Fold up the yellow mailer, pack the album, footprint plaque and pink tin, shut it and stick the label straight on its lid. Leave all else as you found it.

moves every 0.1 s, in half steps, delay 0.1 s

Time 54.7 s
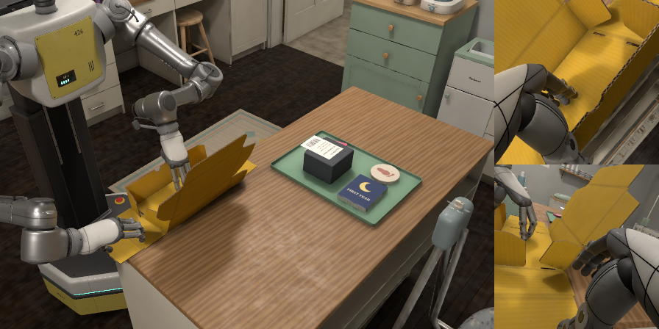C538 R418732467526583549587458525072t511506634i525595635m507595636r489596631e311699481 L441739539494599512453487587103t509509633i524389635m506391636r488387631e461707637

R536474478548526486500 Lt500501500m501491500
R536474478548524486500 Lm501490500
R537472481546524485500e526522512 Lm501489500
R547472488538522487500
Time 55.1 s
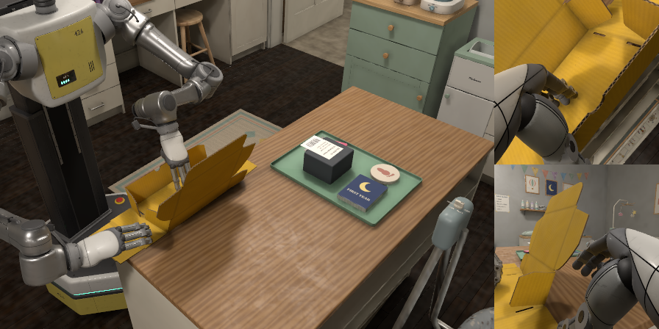C538 R426725463544559568584446492072t511506634i525595635m507595636r489596631e317705484 L441739539495599512453487587104t509510633i524389635m507391636r488387631e461707637

R562478500522512493500 Lm501488499
R571494523 Lm501487499
R566520553
R538528566 Lm500486499
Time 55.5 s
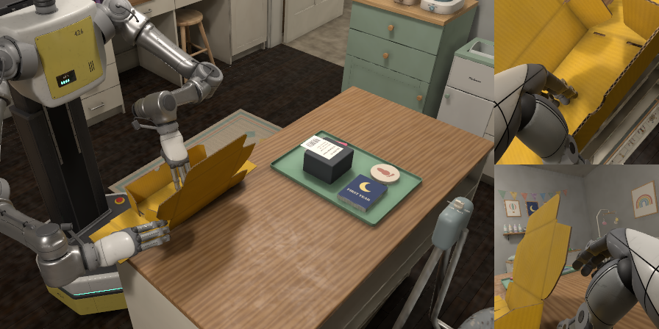C538 R439722465552546572580445478072t511506634i525595635m507595636r489596631e325708486 L441739539495599512453487587104t509510633i524389635m507390636r488387631e461707637

R496508557e462522511
R466488544e437510501 Lm500485499
R456480538e432504501 Lm500485498
R464480514e455496499 Lm501484498
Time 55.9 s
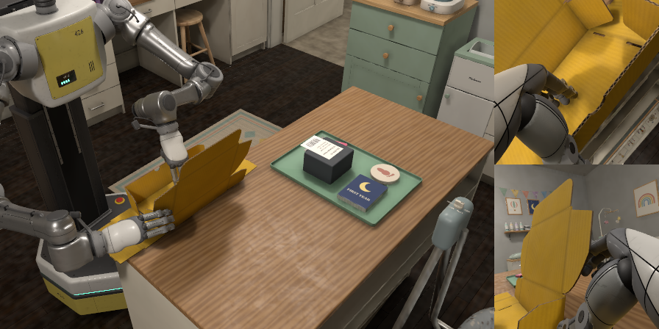C538 R437723477552547571580445478073t511506634i525595635m507595636r489596631e319712488 L441739539495599512453487587104t509510633i524389635m506390636r488387631e461707637

R480476465e497482491
R483470428e519470482 Lm501484498
R467462423
R442466450t500498500i500502500m500503499r500502500 Lm501483498
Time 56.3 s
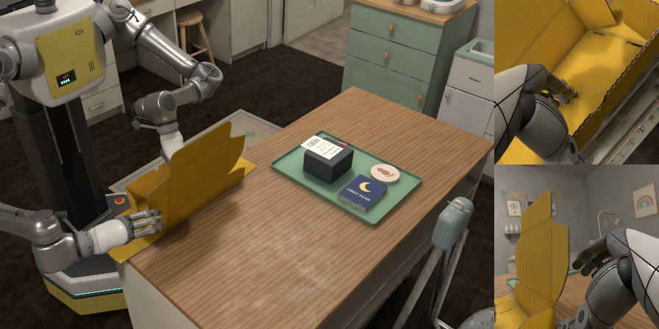C538 R432717468552547572580445478073t511506634i525595635m507595636r489596631e315709486 L441740539494599512453487587104t509510633i524389635m507388635r488387631e461707637

R418486493t499494500i500506500m500506499r500506500
R405506528m500506500
R403520541e397512525
R407530546498500496500e400514535
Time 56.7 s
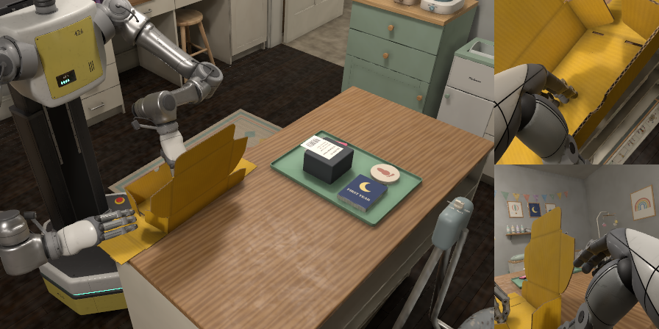C538 R414715467552547571580445478083t511501634i525601635m507601635r489602631e302707486 L441739539495599512452487587104t509510633i524389635m506387635r488387631e461707637

R413542548487502491500e407526546
R415550549478504486500e412536559
R416554550473506482500e417542570 Lm501486498
R419554549470506480500e425544577
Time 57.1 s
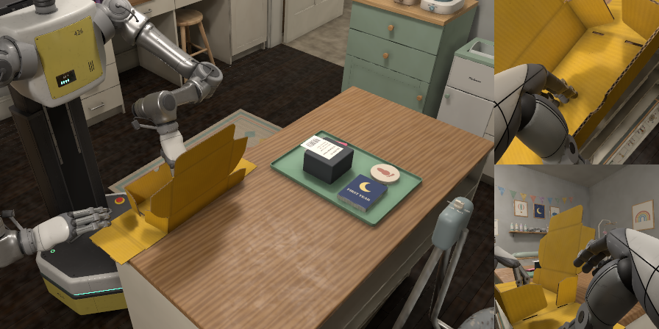C538 R395724477558551564575436482084t510501634i525601635m507601636r489602631e280712496 L441739539494599512452487587104t509510633i524389635m506387635r488387631e461707637

R419556549468506479500e433544583
R420558548470506480500
R421560546470506480500
R434570538470504480500 Lm501487498
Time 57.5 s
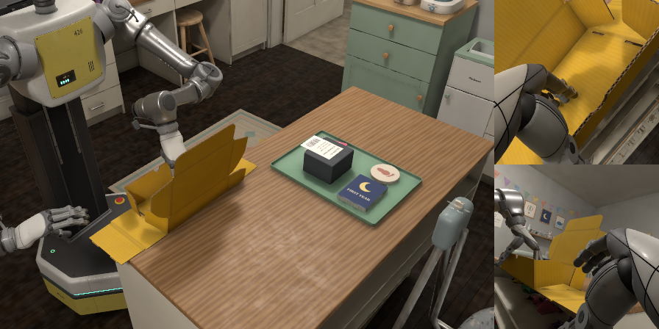C538 R378736486569554548563423495084t510501634i525601635m507601636r489602631e264721513 L441739539494599512452487587104t509510633i524389635m506387635r488387631e461707637

R458586523470506480500e502550573
R487600506470506480500
R517602492471506483500
R548584486477504487500
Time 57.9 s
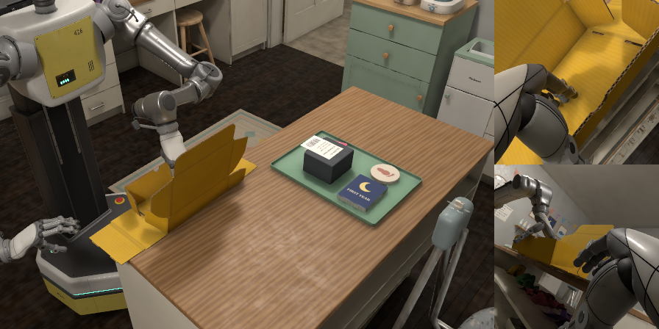C538 R371755488580551532551414510084t510501634i525601635m507601636r489602631e264732530 L441740539495599512452487587104t509510633i524389635m506386635r488387631e461707637

R578550484 L501516503
R578522487e559514472 Lm501488499
R545506494
hold
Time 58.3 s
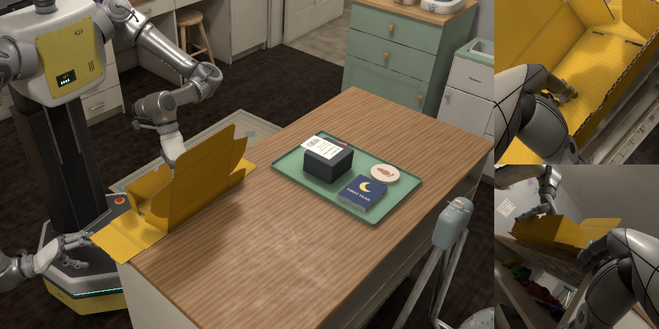C538 R385764485582550528547413516084t510501634i525601635m507601636r489602631e280739528 L441740539494599512453487587104t509510633i524389635m507387635r488387631e461707637

hold
hold
hold
R502472497499496502500
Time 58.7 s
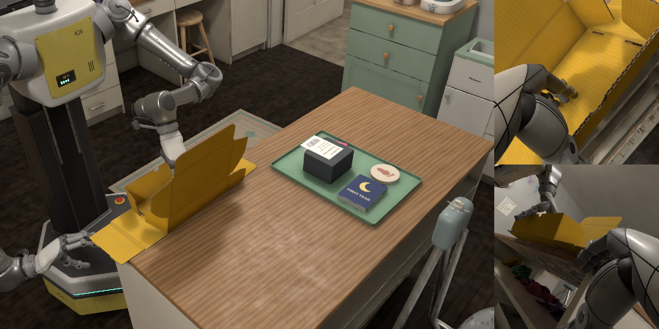C538 R385764485582550528547413516084t510501634i525601635m507601636r489602631e280739528 L441739539494599512452487587104t509510633i524389635m506386635r488387631e461707637

R503446495497490505500 Lt500498501i501500500m500496500r500502500
R503436495498488506500 L499518497t500495501m500501500
R505436496498486506500 L499520494t500486503i500505501m500505501r500505500
R503436495498486506500e491466456 L499520494t501471504i499513503m501509502
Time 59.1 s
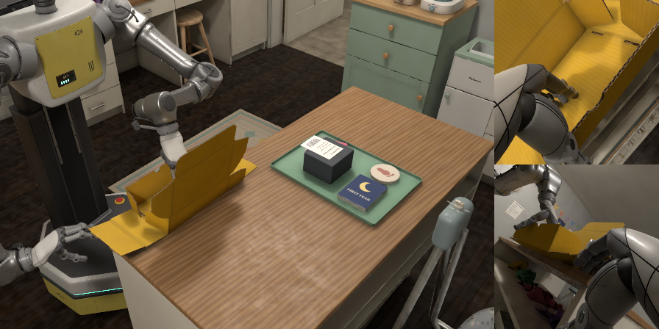C538 R386752484577554533549416522084t510501634i525601635m507601636r489602631e278734521 L441740538494599512452487587099t509506634i525392636m505389634r488390631e461707636

R508436496498486506500t500501500i500499500r500499500e495464453 L499520497t500474503m501507502
R524432499496482507500m499501499e513466444 L500522500t499488500i500504501m501504502r500502500
R544428503494476508500e537464433 L499524502t497504498i500499499m501501501
R554430505493472510500e552460429 L500526500t497512498i501495499m502499501r500502500
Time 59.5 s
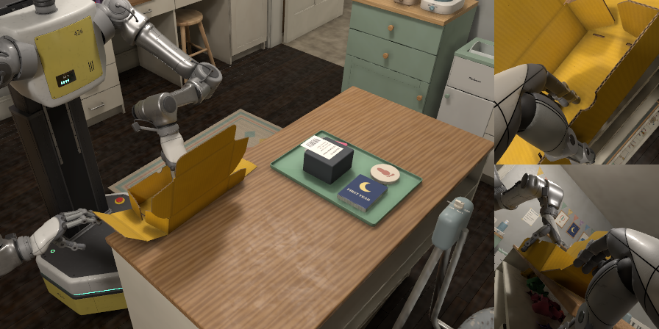C538 R389740484571558540550419530083t511501634i525601635m506599635r489601631e278728513 L442740537495599511452488587072t512485637i524400638m505394635r488393631e460707636

R558432507494472508500t500503500i500497500m500498500r500498500e561460430 L501526498t498510498m502499501r500502500
R560444514496474507500i500498500m500499500r500495500 L501528498t498505499i501494498m502499501r500503501
R563456520496476507500t500511501i500494501m500497501 L501530498t499500499i501495498
R564462526496478507500t501521500i500488501m500494500 L503532499t499496500i501496498m501500500r500502500
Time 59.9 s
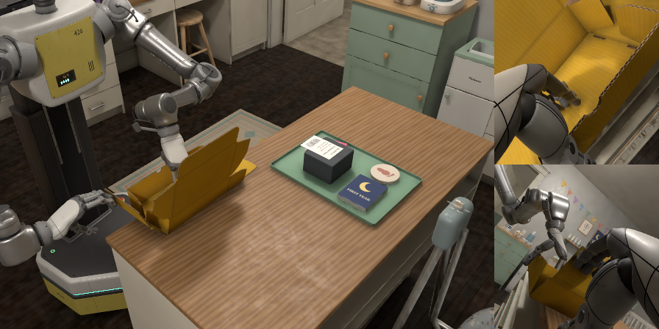C538 R400727487558564551548423543078t511504634i525598635m506598635r489598631e290720499 L442740536494599510452489587081t511496635i523403638m506395635r488396631e460707635

R566464527496480507500t501525498i499486500m500492499r500494500 L503534499t499494500i501497499m500501500r500502500
R562476529495488504500t502532493i499480497m500488498r500495500 L503534499t500492500i501499499m500502500r500504500
R558488529495496504500t498490500i500503499m500499500r500495500 L501534498t500491499i501499499m500503500r500504500
R557494530495500504500t497480502m500503502r500499500 Lt500490499i501500499m500503500r500505500
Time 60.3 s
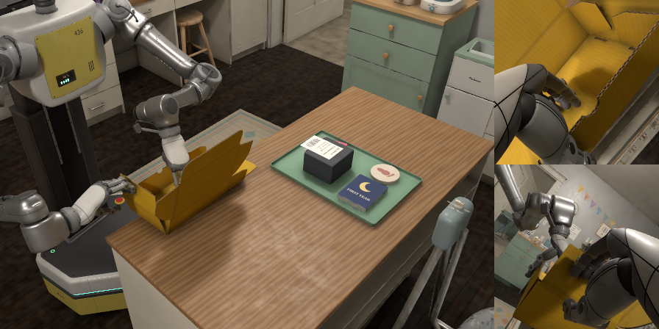C538 R413721493549568555545427551031t516535631i524578634m506586634r489592631e305717492 L443740534494599509453489587070t512490635i523408636m506401635r488400631e460707635

R555494529494500506500t497485502i501504501m500497501r500492500 Lt500489499i501503500m500506501r500507500
R542500520491500506500t499496501i501500501m500498501r500496500 L497532508t501486499i501506500m501508501r500509500
R530506513491502506500t500500501r500498500 L497532508t501484498i501507500m501509501r500507500
R526510512491502506500t500499500i500503500e516488491 Lt501485498i501506500r500504500
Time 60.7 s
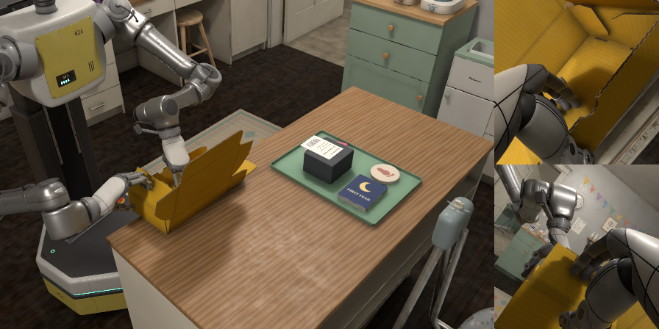C538 R423721498545573552548431555053t513516634i525584635m506585635r489586631e313716491 L443740534494599510453489587065t512487634i523410635m506403634r489409631e460707634

R524512511493500507500t500503500i499498500m500498500r500498500 Lt500490499i501503500m500507501
R518512502493500507500t500501500i499499500m500499500r500495500 Lt500493500i501501501m500505501
R511512495493502507500t501511498i499493499m500497499 Lt500495500i501500501m500504501
R506512492494502506500t502523495i499487498m500493499 Lt500497500i501499501m500503501
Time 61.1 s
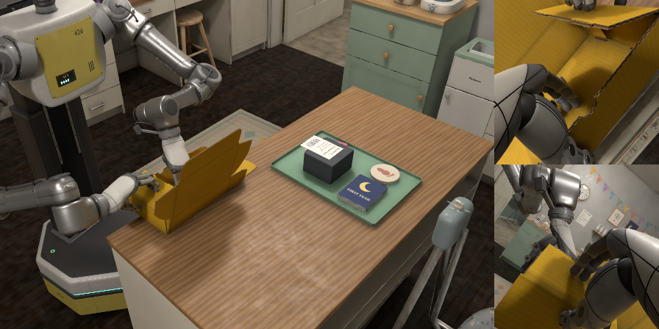C538 R427723499542578547551437558049t513519634i524583635m507585635r489583631e316713489 L443740534495599510452489587065t512488634i523410635m506404634r489411631e460707634

R506512492494500506500t502525494i499485497m500491498r500495500 Lt500498500
R504512493495500504500t502528491i499480496m499488498r500494500 Li502498501
R502514494t501521493i499482496m499490498r500493500 Lt500499500
R502516494498500503500t499512497i499488498m500495500 Lm500502501
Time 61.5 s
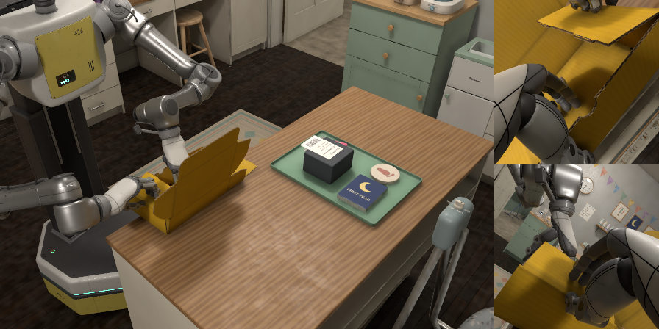C538 R427725497540580545553440560012t518543629i524571633m506571633r489576631e317712488 L443740534495599510452489587066t512489634i523410635m506404634r489411631e460707634

R502518497495500504500t498502500i500494499m500501501 Lt500499500
R504522498494500506500t497495502i500497500m500504502 Li502497500
R505526496493500507500t496488503i500499500m500505501
R503528495491500506500t498494502i500493499m500498501r500497500
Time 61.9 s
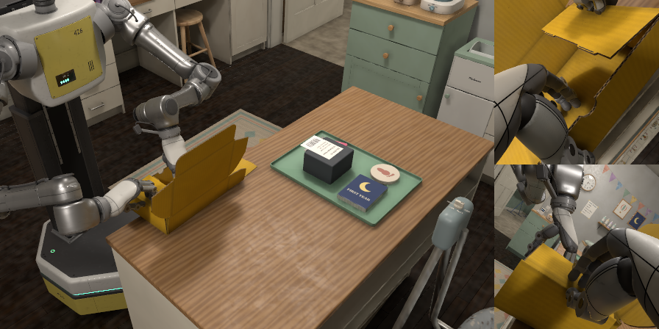C538 R427726496538581544554442561014t518543630i525573635m506573633r489574631e318712488 L443740534495599510452489587066t512489634i523409635m507403634r489411631e460707634

R502528497490502508500t498495502i499495500m500497502r500494500
R504526498t499498502i499494500r500494500
Rt499498501r500499500 Lt500500499
Rt499499500r500497499 Lt499504500i501497501m500502502r500493500
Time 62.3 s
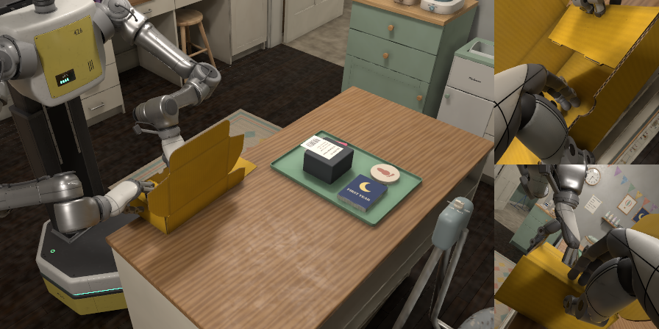C538 R427727495537584540555445563024t516535633i525575636m507576634r489571632e318711487 L443740534495599510452489587067t512488634i523408634m507403634r489411631e460707634

Rt499500500 Lt500499500i501499501m500504501r500501500
R504502498500500500500t499500500r500498499 L504502498500500500500t499503500i501497501m500502501r500495500
Rt499500500
Rt499500500 Lt500498500i501499500m500503501r500501500
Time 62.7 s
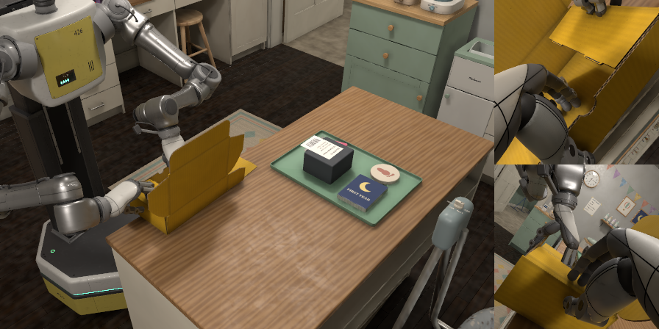C538 R427726495538583542554444563022t516535633i525573636m507574635r489569631e318711488 L444741533496600508452491587068t512491634i524407635m507405635r488407632e460707635

Rt499500500 L497502505r500506500
Rt499500500
Rt499495501i500499500m500497500r500503501
R498510503498500503500 L498508503505500503500
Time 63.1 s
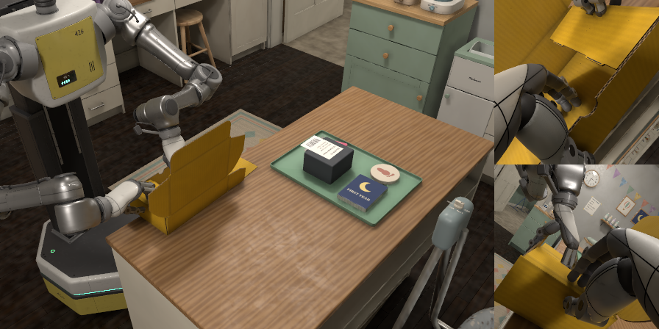C538 R428726495538583541554444563022t516535633i525572635m506574635r489569631e318711487 L444740533495600509452490587068t512490634i525408635m506405635r489411632e460707634

R498520503496500507500 L496520507512500508500
R498528506496502509500m500496500r500501500 L493528510516502508500
R499528504 L493532510514502507500
Rm500494499
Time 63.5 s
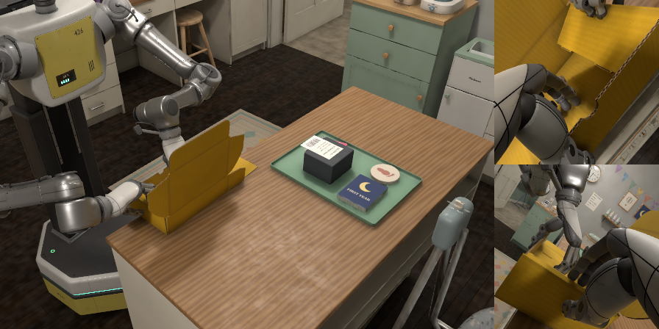C538 R427728495536585540556447563028t515530634i525574636m506575636r489572632e318710487 L443740533494599512452486587069t512489634i524406635m506403634r489412632e460706633

Rm500494499
Ri500496499m500493499
Ri500495499
Rm500493499
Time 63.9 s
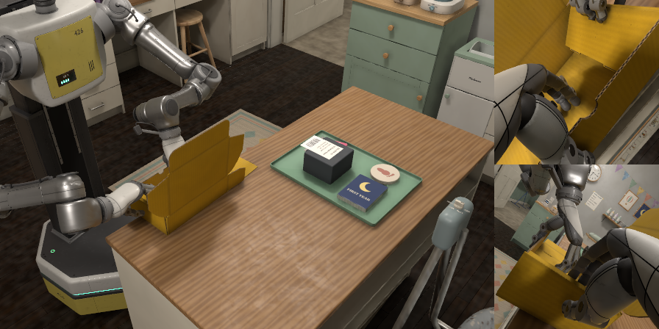C538 R427729495535585540556447563028t515530634i525574636m506574636r489573632e318711487 L443740533494599512452487587068t512489634i524406635m506403634r489412632e460706633

R500514500495500504500i500495499r500498499
R504514501488500511500m500493499
R507516500479500517500i499495499
R509516497475502519500i499495499
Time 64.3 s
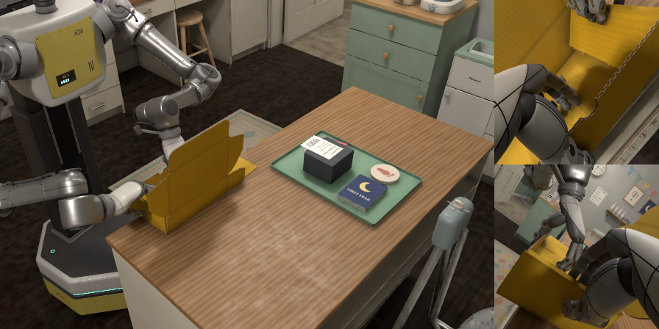C538 R428730495530590533559455567026t515530634i525572635m507572636r489572631e319708486 L443740533494599511452487587068t512489634i524406635m506403634r489412632e460706633

R509512497475502519500
R509510497476502518500
R512508496476502515500
R513510494473504508500r500501501
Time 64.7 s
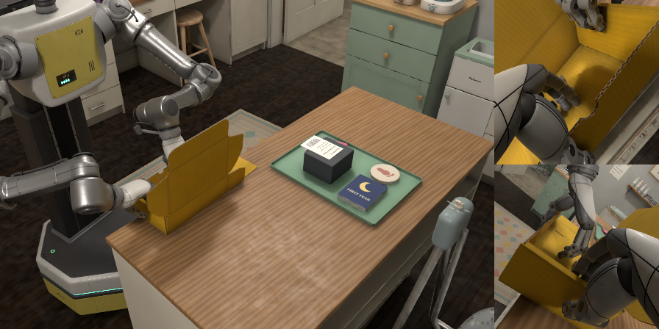C538 R430732495521596518564473572025t515530634i525571635m507571636r489571631e322704484 L443740533494599511452487587068t512489634i524406635m506403634r489412632e460706633

R513510494468504501500
R513510492466504497500i500498500m499497498
R514508493464504496500
R514510493466504497500
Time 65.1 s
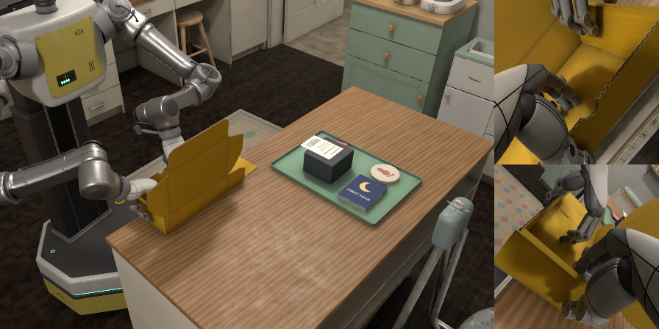C538 R433733493520598495566490575024t515530634i525570635m506569635r489573632e324702483 L443740533494599512452487587068t512489634i524406635m506403634r489412632e460706633

R513512494467504492500i499498500m500499499
R508516498468502483500m500499500
R502520504472500474500m500500501
R500522507474500471500i500499500m500501501
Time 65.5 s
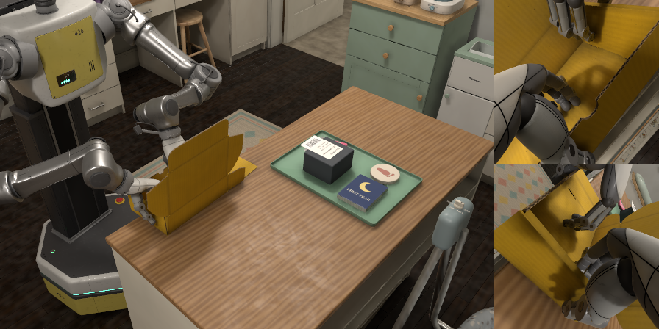C538 R436735492529592473567501574023t515530634i524570636m506569634r489573632e323704484 L443740533494599511452487587068t512489634i524406635m506403634r489412632e460706633

R498522506474500471500t500502500r500497500
R497516505478500476500t501504501m501502501r500494500
R495512504482500481500r500494500
R494510501483500482500t501508498i500494499m500498500r500495500
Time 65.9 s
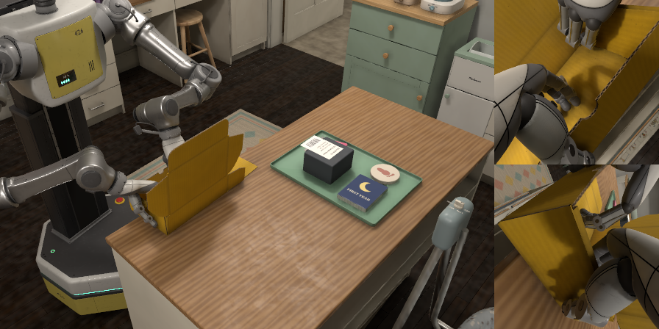C538 R436738492545579459567501574024t515531635i524571636m507570635r489568632e314713489 L443740533494599512452487587068t512489634i524406635m506403634r489412632e460706633

R494508501484500484500t502520493i499487496m500494498
R496504499t503531487i498481493m499491496
R498500499t503530487
R499496502t503529487i498483494m500494498r500499500
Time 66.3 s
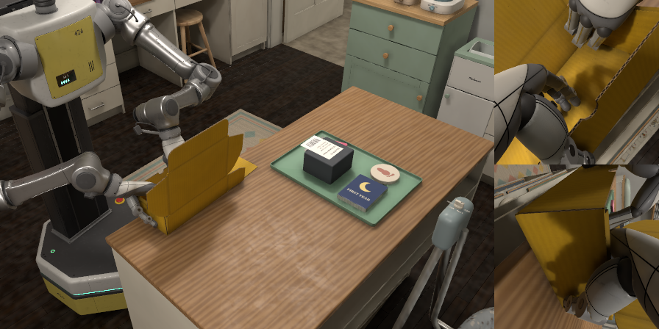C538 R436739492552571452567501574010t517537633i524564634m506564633r489565632e310718493 L443740533494599512452487587068t512490634i524407635m506404634r489412632e460706633

R499494504501500498500t502526488i499489496r500498500
R499492504t502526489i499489497m500496500r500497500
R499492504t502527489i499488496m500495499r500497500
R498490503t501527488i498487495m500494498r500497500
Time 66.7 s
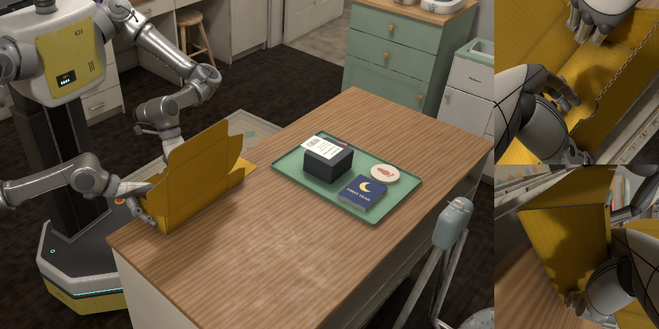C538 R435739491552571452567501574004t517541632i524560634m506562633r489563632e309717492 L443740533494599511452487587068t512490634i524407635m506404634r489412632e460706633

Rt502528487i498485494m500492497r500494498
Rt501528487r500493497
Rt501529487m499492497
Rt501529487i497486494r500495498
Rt501529487
R501494503t501529486
R501498503t501529487
R501504503t501529487m500492496
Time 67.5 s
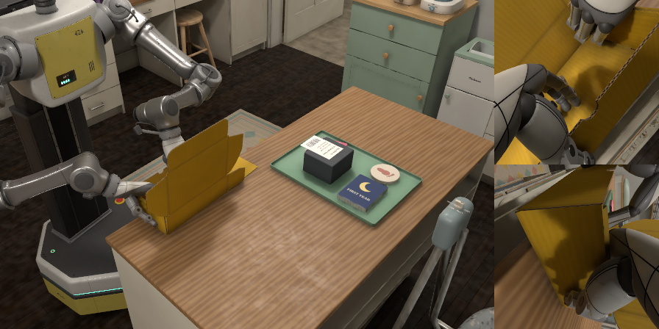C538 R435739491552571453567500574004t517540633i525560634m506561634r489561632e309717492 L443740533494599512452487587068t512490634i524407635m506404634r489412632e460706633

R501510503t501529487i497486495
R501516503t501529487
R499520502t501529487i497487495m499492496
R500524500t501530486
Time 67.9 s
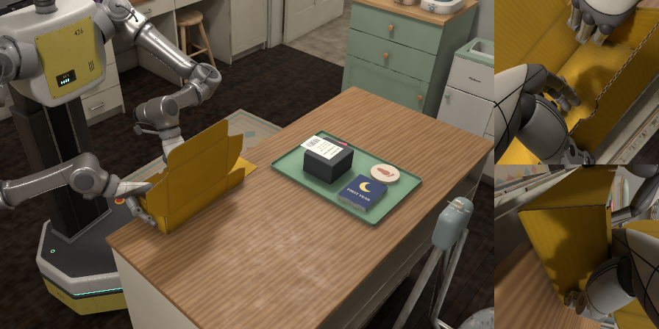C538 R435739491553570452567500574003t517540633i525559634m507560633r489560632e308718493 L443740533494599512452487587068t512490634i524407635m506404634r489412632e460706633

R500528500t501530486
R500528500t503530486i498485493m500494498r500495498
R500528500t503530486
Rt503530486
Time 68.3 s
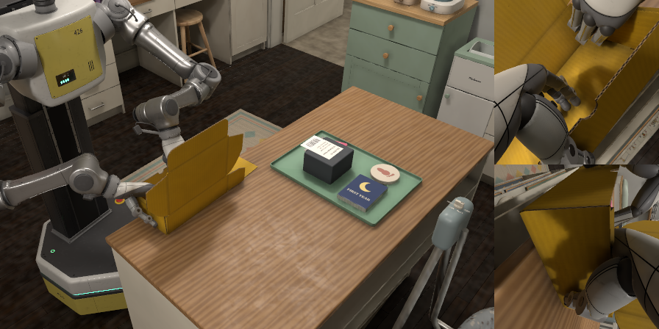C538 R435739491553570452567500574003t517539633i523559634m507560633r488560631e308718493 L443740534494599512452487587068t512489634i524406635m506403634r489412632e460706633

Rt503531486
Rt503531486
R500528500t503531486
R500534500t503531486
R500536500t503531486
R498538499t503531486
R498540499t503531486m499495498
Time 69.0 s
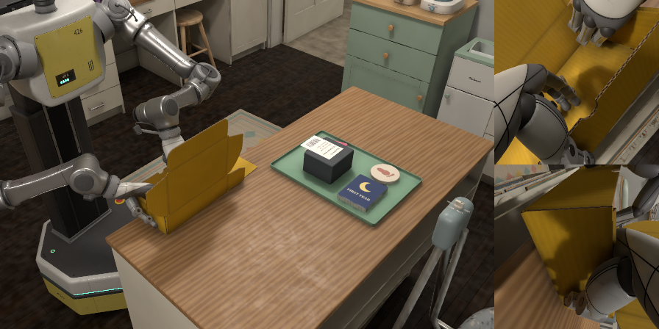C538 R435740492554569452567500574003t517539633i523558634m507559633r488559631e308718493 L443740534494599512452487587068t512489634i524406635m506403634r489412632e460706633

Rt504531486
R498540499t504531486
Rt504531486
R499540497t504531486
